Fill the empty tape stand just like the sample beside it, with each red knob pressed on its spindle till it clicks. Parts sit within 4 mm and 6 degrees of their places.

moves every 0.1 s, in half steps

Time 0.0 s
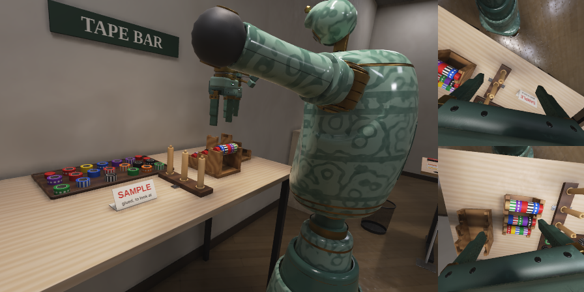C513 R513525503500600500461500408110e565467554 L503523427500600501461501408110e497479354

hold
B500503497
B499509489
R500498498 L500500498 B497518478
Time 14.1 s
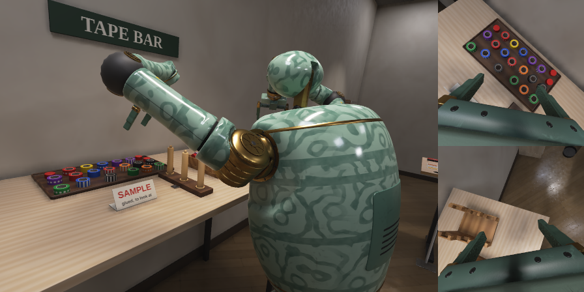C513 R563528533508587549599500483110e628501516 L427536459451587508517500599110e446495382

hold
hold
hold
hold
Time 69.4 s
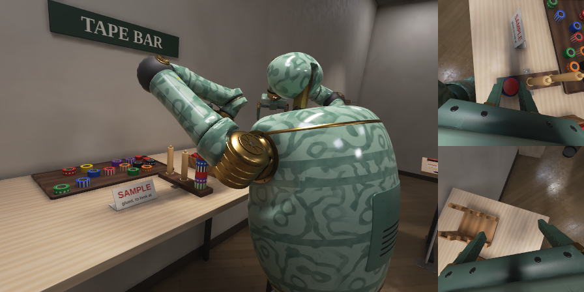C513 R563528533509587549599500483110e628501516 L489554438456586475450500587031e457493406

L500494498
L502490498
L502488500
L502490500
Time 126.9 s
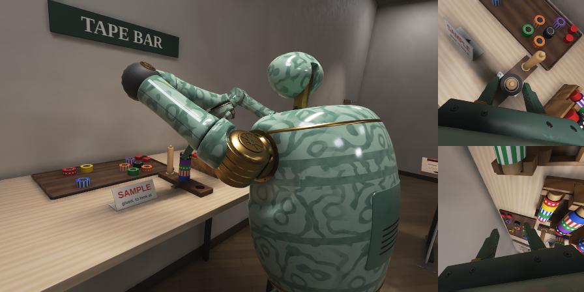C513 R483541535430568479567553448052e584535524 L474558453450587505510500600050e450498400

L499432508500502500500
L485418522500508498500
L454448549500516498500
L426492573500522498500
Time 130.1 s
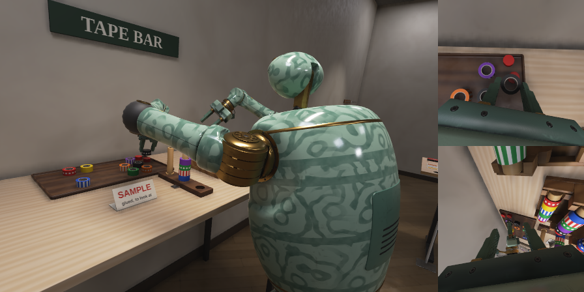C513 R484541535430568479567553448052e584535524 L425569504471586541581500558042e445522409

L549508461500516500500
L542520468500512500500
L526532482
L511538492500502498500
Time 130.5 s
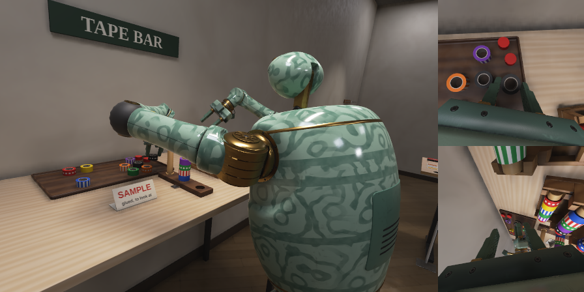C513 R484541535430568479567553448052e584535524 L433573497474586543586500551042e441523401

L502532498
L500520500
L500512500
L502508500
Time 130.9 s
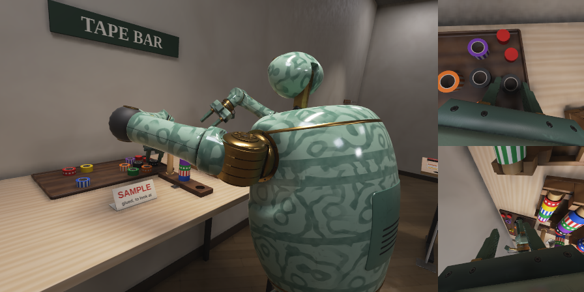C513 R484541535430568479567553448052e584535524 L433579497475586543586500551042e441526401

hold
L502500498500502500508
hold
L500498498500500500500
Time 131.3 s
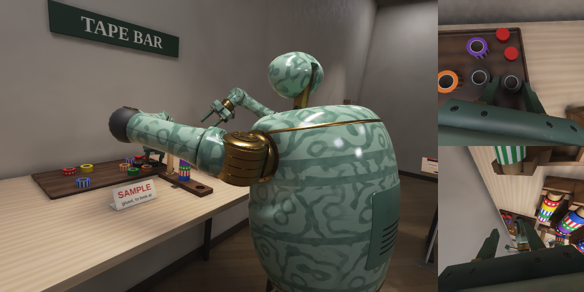C513 R484541535430568479567553448052e584535524 L434580497475587543587500550050e441526401

hold
L500500500
L500504500
L500510502
L500512502
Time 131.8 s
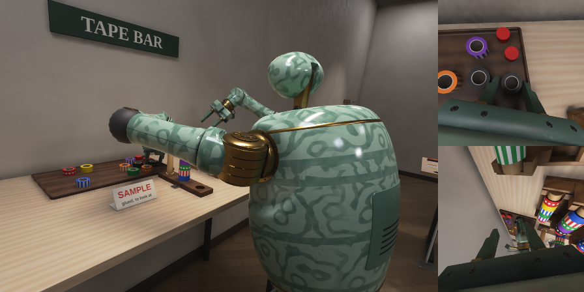C513 R484541535430568479567553448052e584535524 L433581498475587543586500550050e441527401

L500512500
L500506500
L500502500500500500487
hold
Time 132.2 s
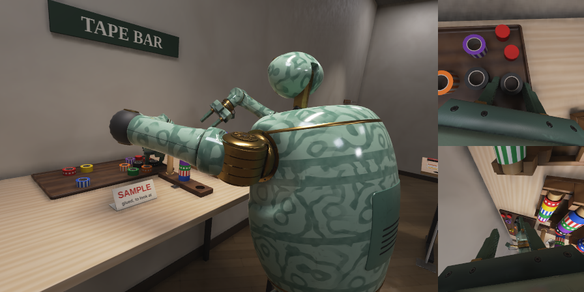C513 R484541535430568479567553448052e584535524 L433583498475587543586500550048e441528402

L500496498
hold
hold
L502498500
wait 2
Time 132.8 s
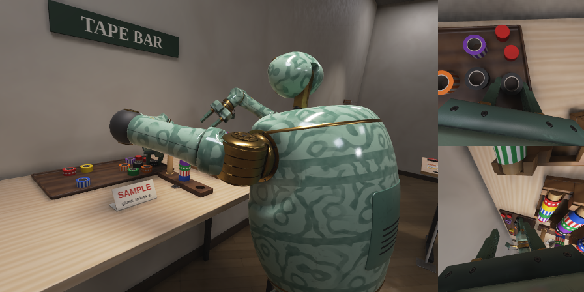C513 R484541535430568479567553448052e584535524 L433582498475587543586500550040e441528402

hold
L500480498
L502458498
L509426491500496500500
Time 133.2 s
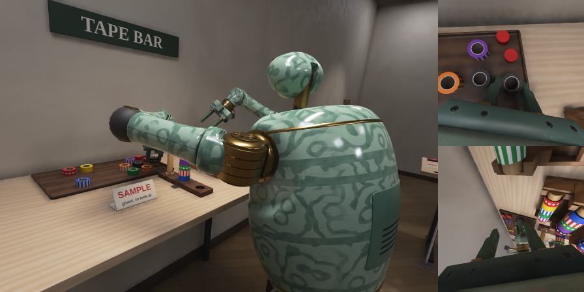C513 R483541535430568479567553448052e584535524 L433577497475587543586500551040e441526401

L520404481500492500500
L538404458498484498500
L559418435498474498500
L572430423498468498500e507436465
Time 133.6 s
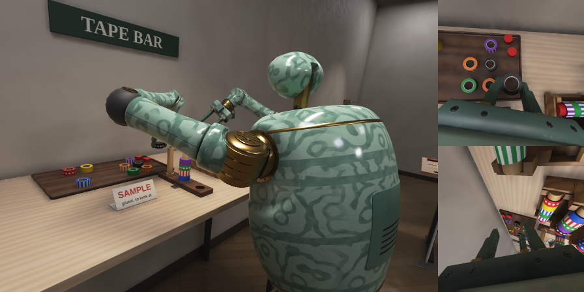C513 R483541535430568479567553448052e584535524 L443558487469587539578499562040e442514396

L575436418498468498500e514436470
L575436418498468498500
L577438416498466498500
L579448414498466498500
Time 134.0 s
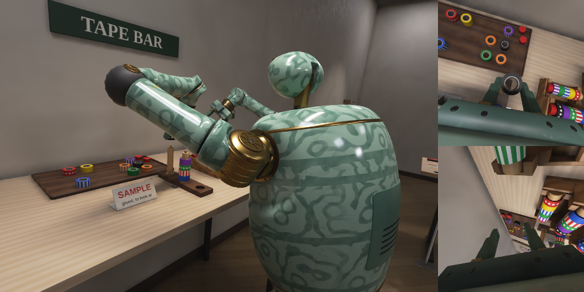C513 R484541535430568479567553448052e584535524 L459545469462587530561499579040e445501389

L579462416498468500500
L572496423500472502500
L561526435500478502500
L540536456500486500500
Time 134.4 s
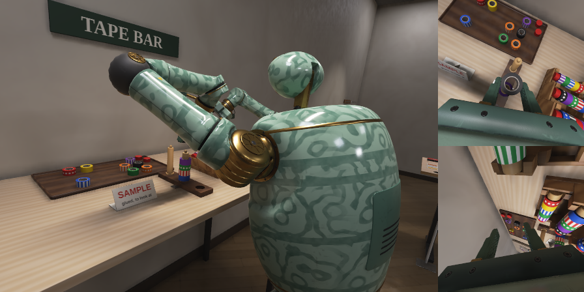C513 R484541535430568479567553448052e584535524 L472545454455586523546500589040e448495388

L523528475498492498500
L512516488
hold
L502500500
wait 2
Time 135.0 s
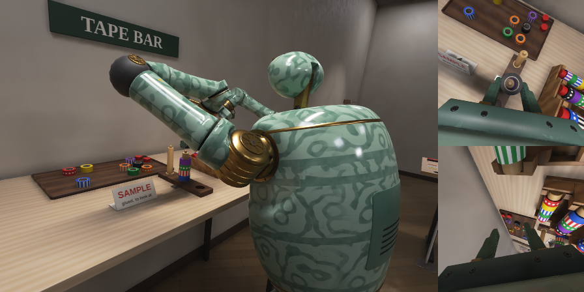C513 R484541535430568479567553448052e584535524 L474549452455587521544500590040e447496389

hold
L500512500
L498526500
L500534500
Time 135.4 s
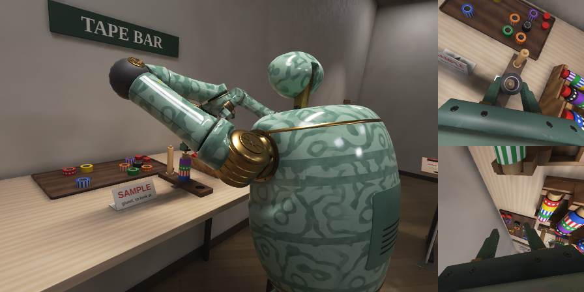C513 R484541535430568479567553448052e584535524 L474552453455587521543500590040e447497390

L502534498
L502530498
L502526498
L500516500
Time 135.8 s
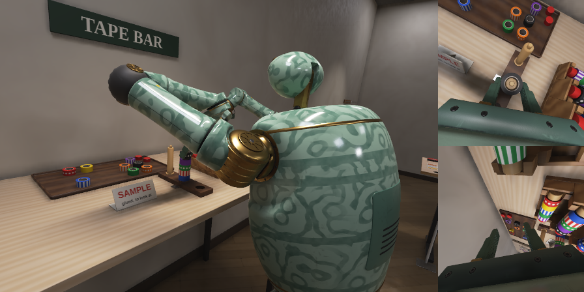C513 R484541535430568479567553448052e584535524 L474559452455587521544500590040e446501392

L500506500500500500510
hold
hold
hold
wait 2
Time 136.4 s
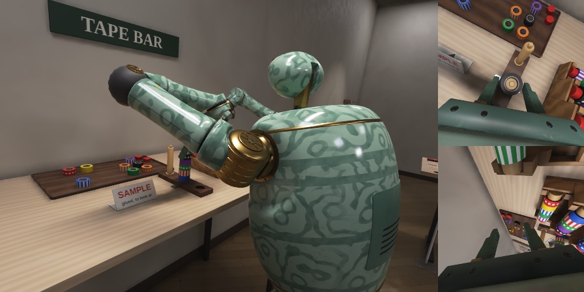C513 R484541535430568479567553448052e584535524 L474559453455587521543500590050e445501392

L504482497
L504460499
L497432507
L483418521500504500500
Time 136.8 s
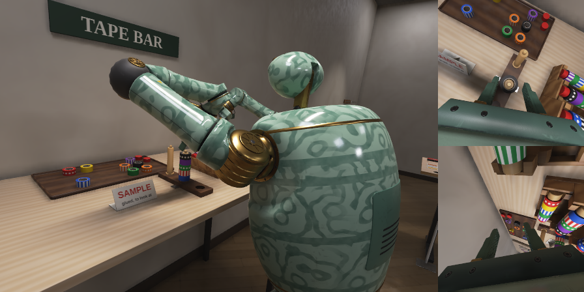C513 R484541535430568479567553448052e584535524 L473549454455587522544500590050e447497390

L454448547500508500500
L427492571500510500500
L411522583500512500500e490526518
L409528586500514502491
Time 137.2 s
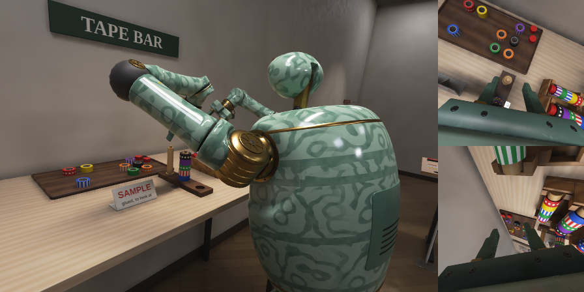C513 R483541535430568479567553448052e584535524 L458547469458587525551500586048e447498391

L411528583500514502500
L411528583502514502500
L409530586502512502500
L409530586502512502500
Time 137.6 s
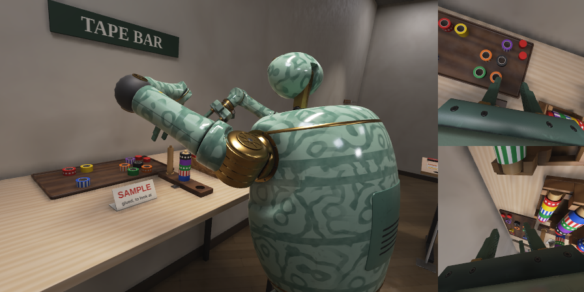C513 R483541535430568480567553448052e584535525 L439552488461587529559500581041e446506399

L411530585500514502500
L411528583500514502500
L415528581502512502500
L420526576503512504500
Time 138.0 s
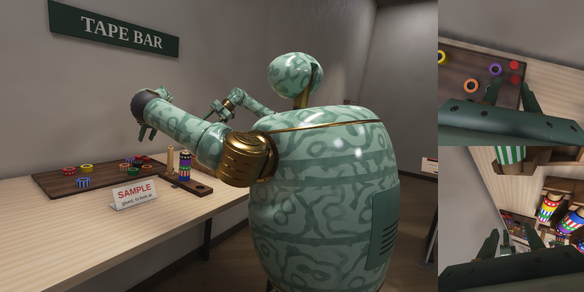C513 R483541535430568480567553448052e584535525 L421558506464587532566500575041e450515414

L436528562503510504500
L454534545503508504500
L465536535502506502500
L477536523500506502500
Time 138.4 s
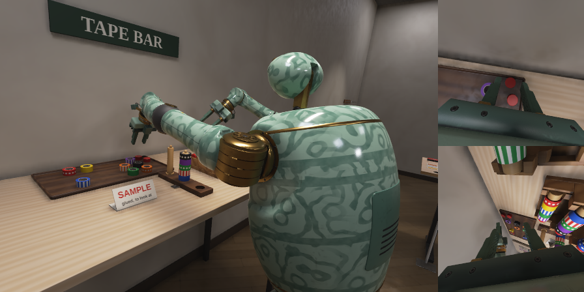C513 R483541535430568479567553448052e584535525 L411565515466587535570499571041e461524430

L492536511
L498524502
hold
hold
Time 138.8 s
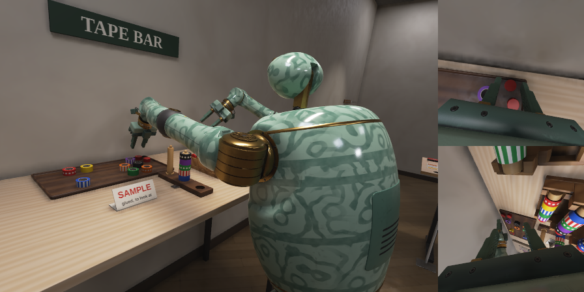C513 R483541535430568479567553448052e584535524 L410569516465587536571500570041e463527433

hold
hold
hold
L502512500
L503528504
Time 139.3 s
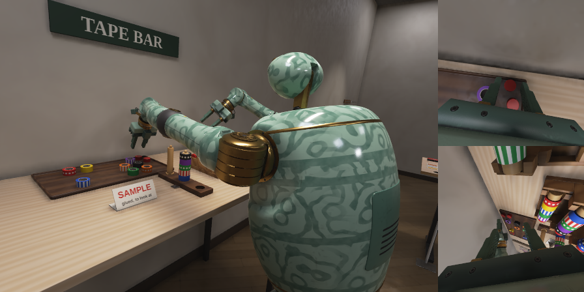C513 R484541535430568479567553448052e584535524 L411570516465587536571500570041e463528432

L503546506
L505554505
L502546502
L500528500
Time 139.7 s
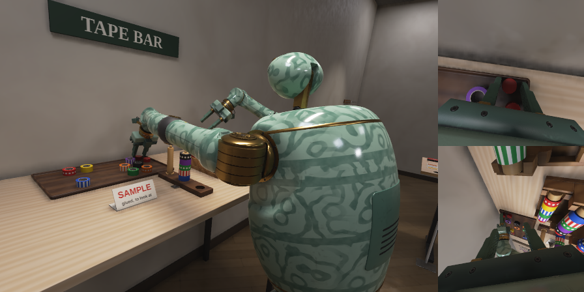C513 R483541535430568479567553448052e584536525 L411580517465587535571500570041e464534434

L502512500
L502504498500500500479
hold
L500496498
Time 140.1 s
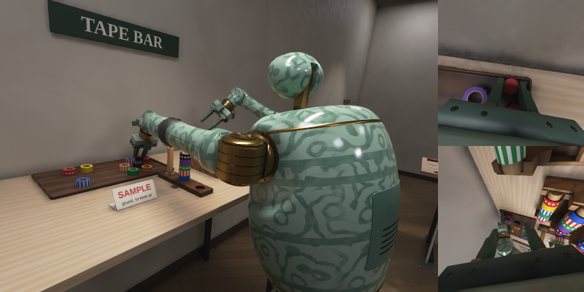C513 R484541535430568479567553448052e584535525 L411582517465587535571500570031e464534434

hold
hold
hold
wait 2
L502480500
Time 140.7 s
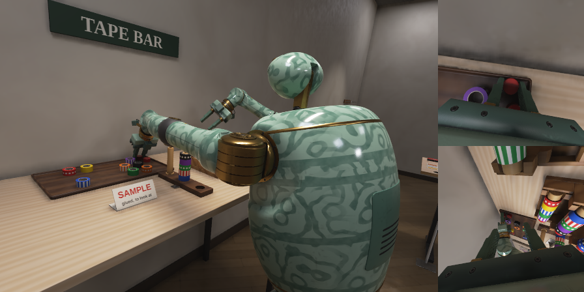C513 R483541535430568479567553448052e584535524 L411582517465587535571500570031e464534434

L504462497
L514450488500498500500
L527448474500494500500
L535446465502490498500
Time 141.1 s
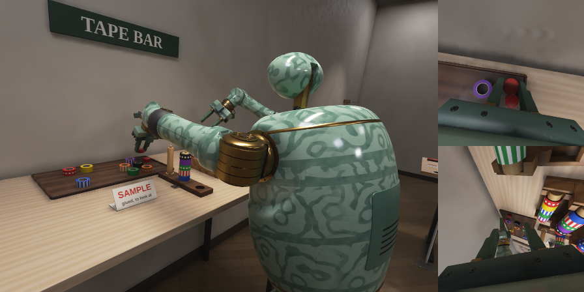C513 R483541535430568479567553448052e584535525 L415572514463587534569500573031e458527427

L553448450499486496500
L573452433499482496500
L584452421498480498500
L587450417497478496500
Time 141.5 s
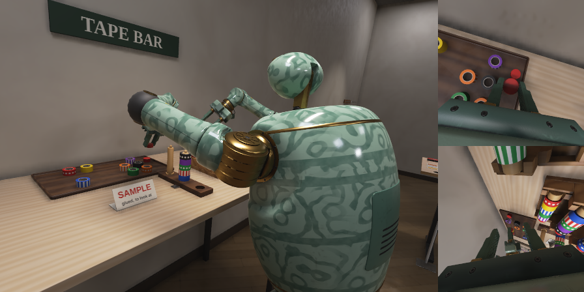C513 R483541535430568479567553448052e584536525 L429561500460587529559500581031e449515412

L587450419497476496500
L587450419498476498500
L589450417498478498500
L589448417500478498500
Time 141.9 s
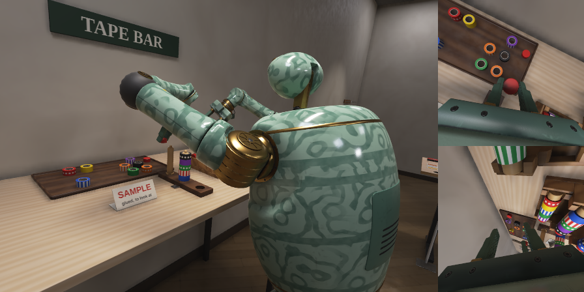C513 R484541535430568479567553448052e584536525 L448551482457587522545499589031e448504402

L587448419500476498500
L587450419498476500500
L591458418498476500500
L593470416498478500500
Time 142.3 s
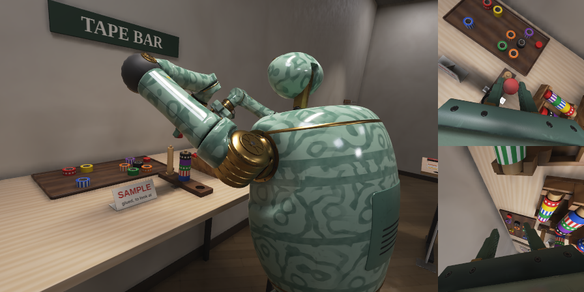C513 R484541535430568479567553448052e584536525 L466542464453587515529499596031e451493396

L582498424500480500500
L570528435500484500500
L548536457498490500500
L529530476498494498500
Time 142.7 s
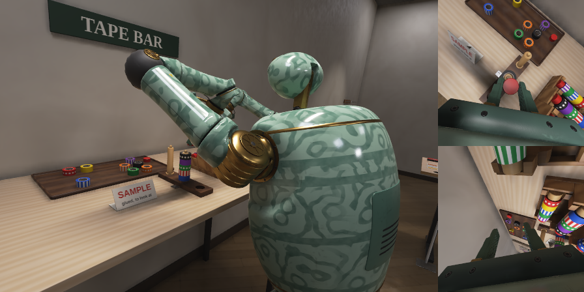C513 R484541535430568479567553448052e584536524 L478547452450586510519500598031e453491397

L514516488
hold
L504500497
L502500500
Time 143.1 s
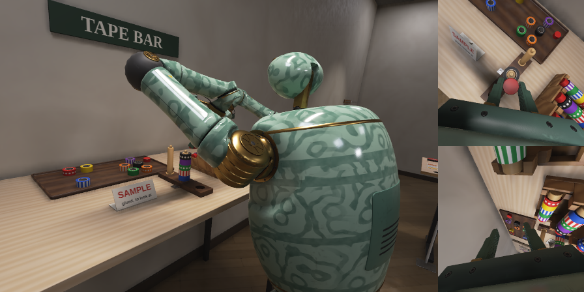C513 R484541535430568479567553448052e584535525 L479548451451587509518500598031e453492398

hold
hold
hold
L490500501
L476502503
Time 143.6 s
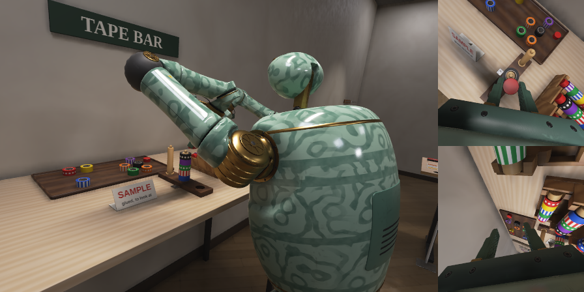C513 R484541535430568479567553448052e584535524 L478549452451587509518500598031e453492397

L468508503
L468512503500500502500
L480516501
L494518501
